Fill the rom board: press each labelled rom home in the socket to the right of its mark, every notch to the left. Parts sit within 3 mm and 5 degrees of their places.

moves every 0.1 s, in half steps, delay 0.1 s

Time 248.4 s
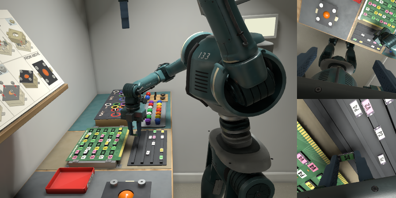C520 R474640521501600500595499468030e518582582 L480513460500600500495500600110e526478404

R441498560500390502500
R441500558500390500500
R441500560502390500500
R441500560501390502500
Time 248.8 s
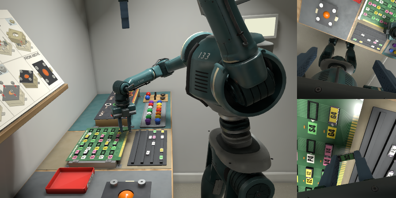C520 R461639534500600499590500544030e517576584 L480513460500600500495500600110e526478404

R443504561501394502500
R444508557500402502500
R455512545500420500500
R470516532502442500500
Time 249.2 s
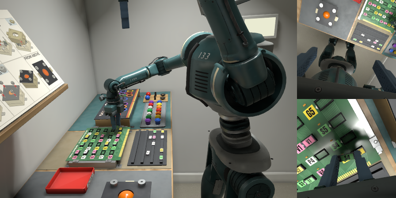C520 R449640546500600499535501593030e514574583 L480513460500600500495500600110e526478404

R484512515501468502500
R495504505
R500500500500498500500
hold
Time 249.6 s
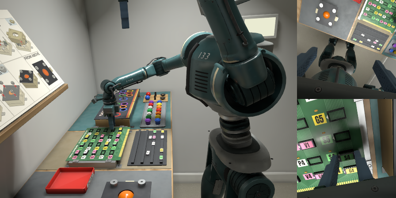C520 R444643551500600500509500600030e512574582 L480513460500600500495500600110e526478404

hold
R500506500
R502514500500498500500
R502518500
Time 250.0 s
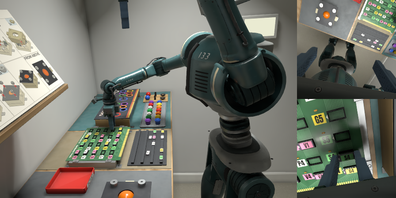C520 R444643551500600500509500600030e512574582 L480513460500600500495500600110e526478404

R500516500
R500520500
R500528500
R500530500
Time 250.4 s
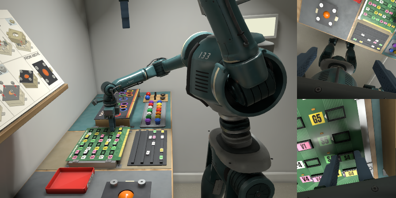C520 R445645551500600500508500600031e512575582 L481512460500600500495500600110e526478404

R500524500500500498500
R500510500
R500496500
R500494500
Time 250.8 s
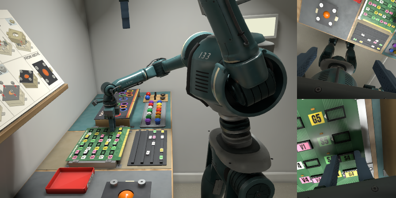C520 R445646551500600500508500600030e511575581 L480513460500600500495500600110e526478404

R500492500
hold
hold
R500492500500500500512
hold
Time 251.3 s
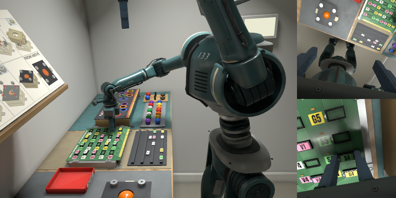C520 R445646551500600500508500600030e512575582 L480513460500600500495500600110e526479404

hold
hold
R500502500
R500492500
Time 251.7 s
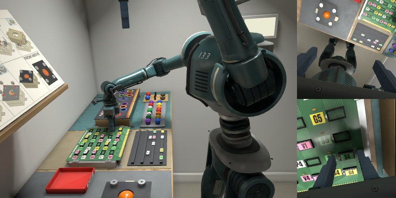C520 R445644551500600500508500600042e512575582 L480513460500600500495500600110e526478404

R505480497500504500500
R522478487500528500500
R539486472500556498500
R551494465500582498500
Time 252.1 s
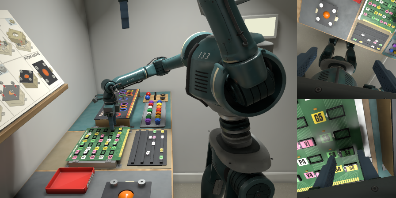C520 R446641549500600500516500599042e513574583 L480513460500600500495500600110e526478404

R557496460500600500500
R559500460498608500500
R559502458498610500500
R559502460498610500500
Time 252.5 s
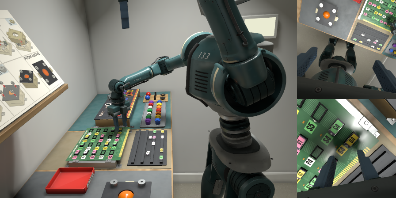C520 R458640542500600500574500567042e518574586 L480513460500600500495500600110e526478404

R559500458500610500500
R559500458500610498500
R559500458499610498500
R559502458498610500500
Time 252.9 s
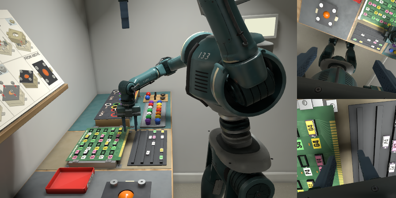C520 R470640533500600500600500495042e522576587 L480513460500600500495500600110e526478404

R559502458500610500500
R559502458500610500500
R559504458500610498500
R557508460500604500500
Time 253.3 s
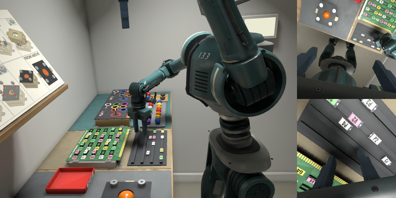C520 R483641524500600500567500426042e525579587 L480513460500600500495500600110e526478404

R554514461500596500500
R542520471500578500500
R527524480498560500500
R512516493498532500500
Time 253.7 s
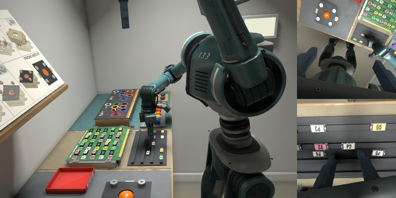C520 R494643517499600500506500400042e527586584 L480513460500600500495500600110e526478404

hold
R500500500500502498500
hold
hold
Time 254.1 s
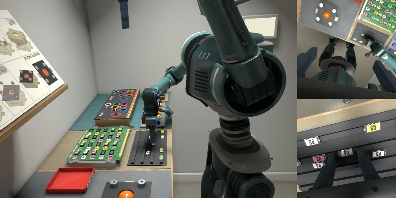C520 R495645516500600500491500400042e529588584 L480513460500600500495500600110e526478404

R500516502
R501528502
R501526502
R500516502500498502472
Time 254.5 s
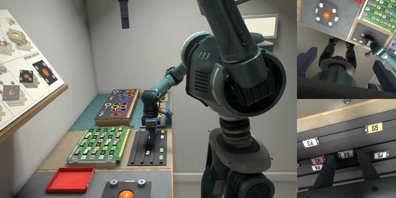C520 R495648516501600500491500400042e529589583 L480513460500600500495500600110e526478404

R500508500
R500502500500500500500
R500500500
R500498500
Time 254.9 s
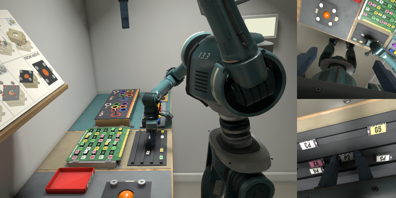C520 R495650516500600500492500400031e530589583 L480513460500600500495500600110e526478404

R500486500
R498470500500496500500
R487460495500472500500
R472458489500442500500
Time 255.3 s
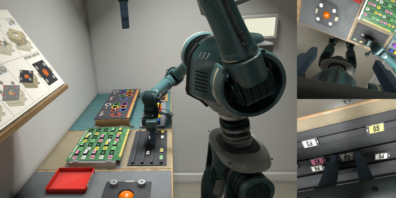C520 R495647516500600500492500400030e529588584 L480513460500600500495500600110e526478404

R453466483500416500500
R441478480500402500500
R435488479500394500500
R436494477500392500500
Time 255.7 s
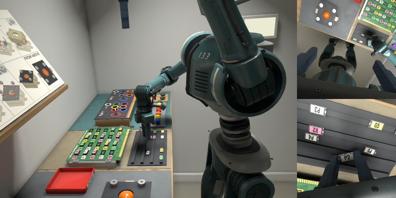C520 R486640513500600500545500411030e520587580 L480513460500600500495500600110e526478404

R434498476500392502500
R433500478500392502500
R433500478500392502500
R431498478500390500500
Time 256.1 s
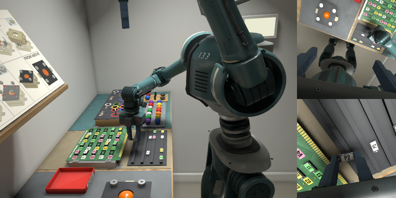C520 R473640508500600500595500468030e509586574 L480513460500600500495500600110e526478404

R432498476500390500500
R434500476500392502500
R436500477500392502500
R433500478500392502500
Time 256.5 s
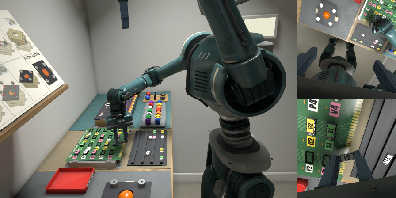C520 R458640503500600500589500545030e499583566 L480513460500600500495500600110e526478404

R433504478500396502500
R437508479500404500500
R449512482500422500500
R464514487500440502500
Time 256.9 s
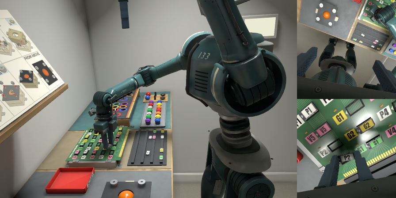C520 R445641499500600500536500593030e491580558 L480513460500600500495500600110e526478404

R483512494500466502500
R494504499
hold
hold
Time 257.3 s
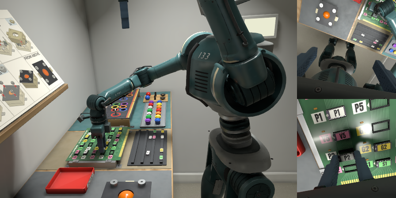C520 R440643497500600500508500600030e489579554 L480513460500600500495500600110e526478404

R500506502
R498512501
R498516500502500500500
R500514500
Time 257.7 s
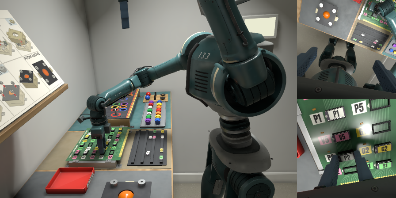C520 R440644497500600500508500600030e489579554 L480513460500600500495500600110e526478404

R500520500
R500526502
R500528502
R500524502
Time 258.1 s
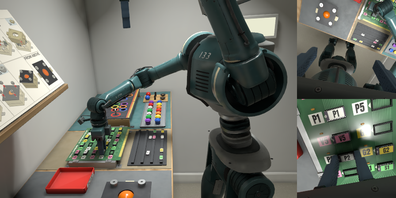C520 R440646497499600501508499600031e489580553 L481512460500600500495500600110e526478404

R500510502
R500496502
R500492500
hold
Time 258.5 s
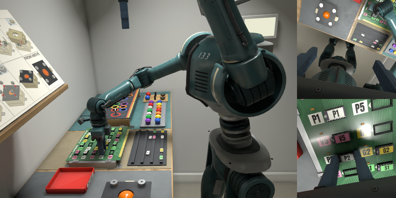C520 R440646497500600501508499600030e489580553 L480513460500600500495500600110e526479404

R500492500
hold
R500492500500500500512
hold
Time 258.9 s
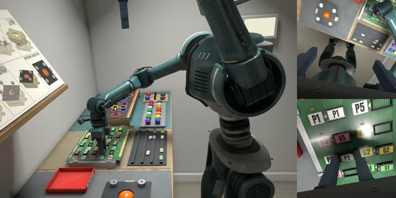C520 R440646497500600501509499600031e489580553 L480513460500600500495500600110e526479404

hold
hold
R501500502
R502490500
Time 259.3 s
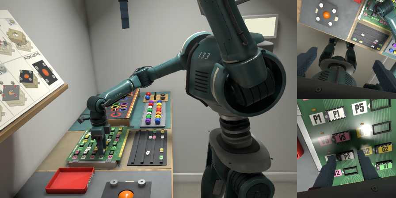C520 R440644497500600501509499600042e489579553 L480513460500600500495500600110e526478404

R505480503
R529480517
R558486534
R579492547
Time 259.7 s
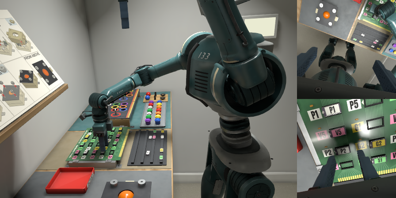C520 R444641499499600501509499600042e489578556 L480513460500600500495500600110e526478404

R587496551
R589500552
R589502552
R589502552
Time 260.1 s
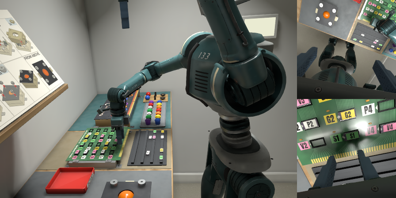C520 R461640510499600501508500600042e500577571 L480513460500600500495500600110e526478404

R589502552
R589502552
R589502552
R587506551
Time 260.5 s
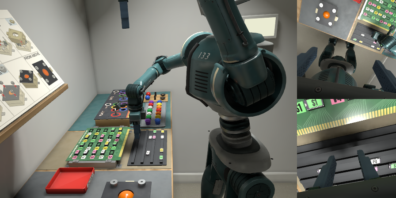C520 R480640521499600500509500600042e514572584 L480513460500600500495500600110e526478404

R583514548
R567522538
R544526525
R520520513
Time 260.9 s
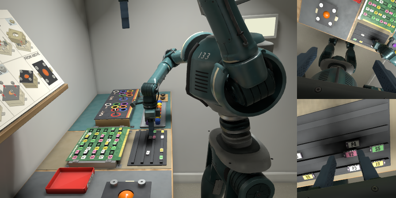C520 R495643530500600500509500600042e528566593 L480513460500600500495500600110e526478404

hold
hold
hold
R498514500
R498528500
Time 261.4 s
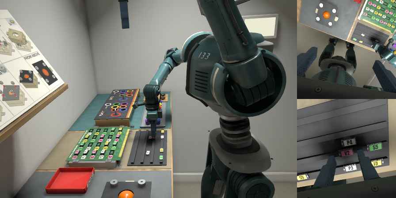C520 R497645531500600500509500600042e530565594 L480513460500600500495500600110e526478404

R500528500
R500516500
R500506500
hold
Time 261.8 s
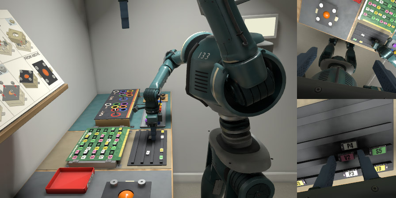C520 R497650531500600500509500600042e529567593 L480513460500600500495500600110e526478404

hold
R500500500500500500472
hold
hold
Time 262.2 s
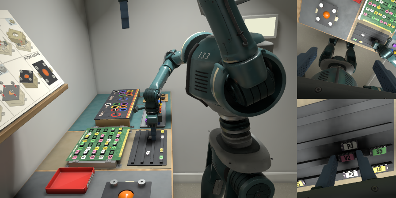C520 R497650531500600500509500600033e529567593 L480513460500600500495500600110e526478404

hold
R500498500
R500486500
R497470497
R477454484
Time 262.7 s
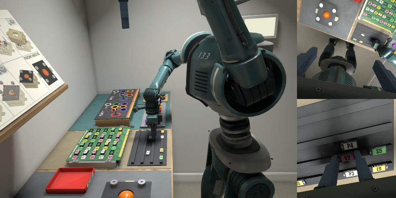C520 R497649531500600500509500600030e530567593 L480513460500600500495500600110e526478404

R456450467
R433462452
R418480440
R409492433
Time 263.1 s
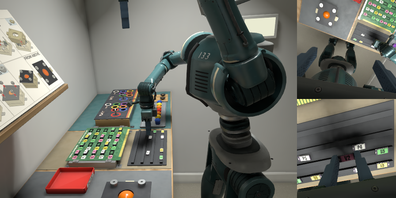C520 R489640525500600500509500600030e523569590 L480513460500600500495500600110e526478404

R411498434
R411498434
R410500436
R410502436
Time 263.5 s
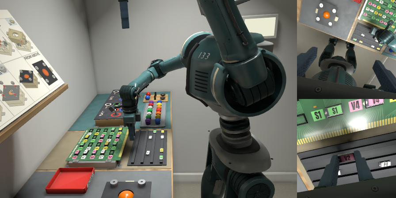C520 R470639511500600500509499600030e506577577 L480513460500600500495500600110e526478404

R412506436498500501500
R431514451
R450518466
R475514482
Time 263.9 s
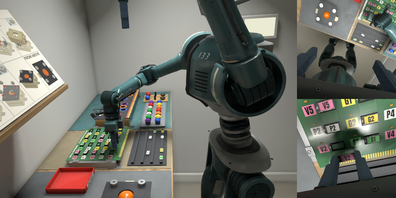C520 R453641498500600500509500600030e494580562 L480513460500600500495500600110e526478404

hold
hold
hold
hold
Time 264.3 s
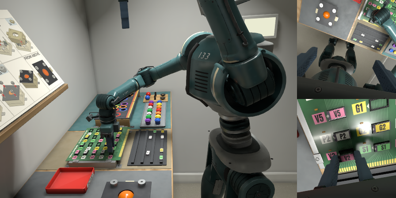C520 R449642496500600500509500600030e492581558 L480513460500600500495500600110e526478404

R498510501
R498516501502500500500
R498518501
R500516500
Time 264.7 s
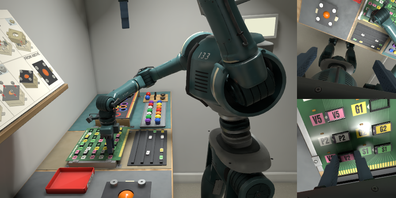C520 R449644496499600500509500600030e492581558 L480513460500600500495500600110e526478404

R500520502
R500528502
R500530502
R500526502
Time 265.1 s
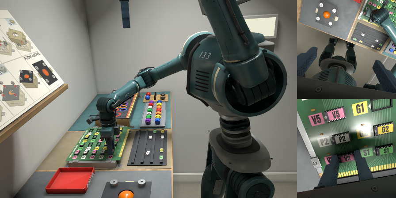C520 R449646496499600500509500600031e492582557 L481512460500600500495500600110e526478404

R500512502
R500498502
R500494502
hold
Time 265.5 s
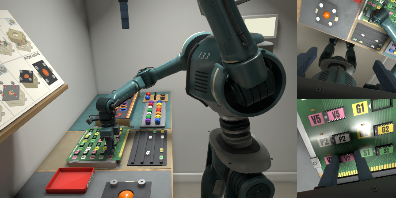C520 R449646496500600501508499600030e492582557 L480513460500600500495500600110e526479404

hold
hold
R500494502500500500512
hold
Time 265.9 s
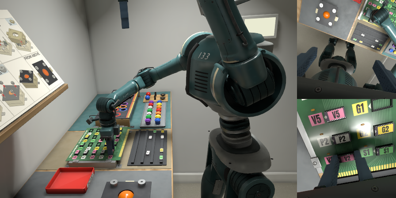C520 R449646496500600501508500600030e492582558 L480513460500600500495500600110e526479404

hold
hold
R500498500
R500488500
R503478503
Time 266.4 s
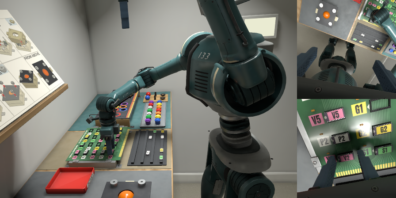C520 R449645496500600501508499600042e492581558 L480513460500600500495500600110e526478404

R525478524
R550486551
R568494567
R573498573
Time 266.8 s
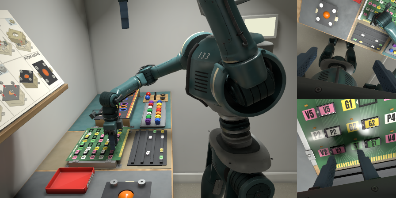C520 R454641501499600501509499600042e495579564 L480513460500600500495500600110e526478404

R575500575
R577500576
R575500575
R575502575
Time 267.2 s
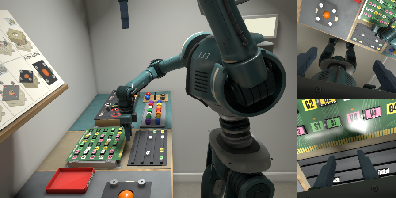C520 R470640517499600500509500600042e509575580 L480513460500600500495500600110e526478404

R577502576
R577502576
R573506575
R569512572
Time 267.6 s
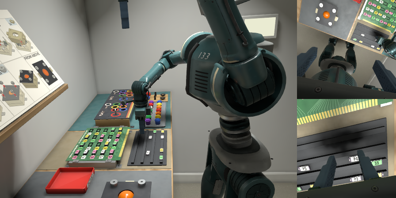C520 R485641533499600500508500600042e527565593 L480513460500600500495500600110e526478404

R556520558
R538526538
R518520519
hold
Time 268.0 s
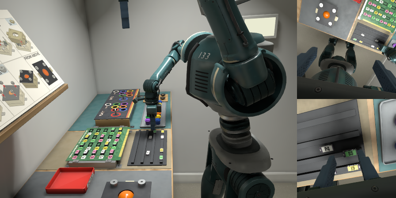C520 R497644545500600500508500600042e540556597 L480513460500600500495500600110e526478404

hold
hold
hold
R500514500500502500500
R500528500
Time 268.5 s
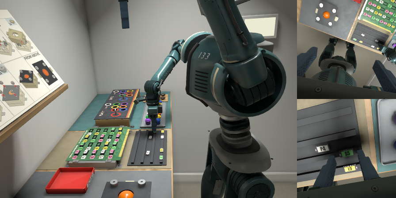C520 R498645546500600500509500600042e541555597 L480513460500600500495500600110e526478404

R502528500
R502516500
R500506500
hold
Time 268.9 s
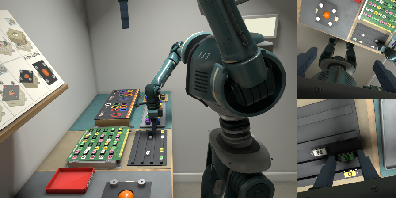C520 R498650546500600500509500600042e539557597 L480513460500600500495500600110e526478404

hold
R500500500500500500472
hold
hold
hold
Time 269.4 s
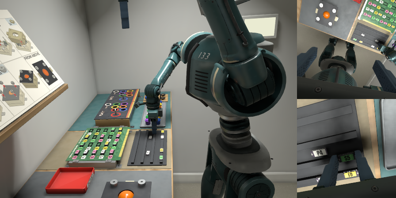C520 R498650546500600500509500600031e539558597 L480513460500600500495500600110e526478404

R500498500
R500486500
R496470499
R477456503
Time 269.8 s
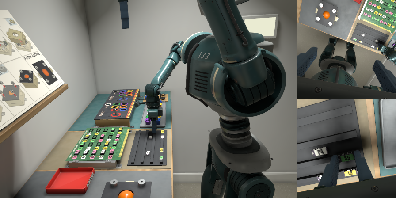C520 R498648546500600500509500600030e539557597 L480513460500600500495500600110e526478404

R452452505
R426464507
R409480510
R399490509
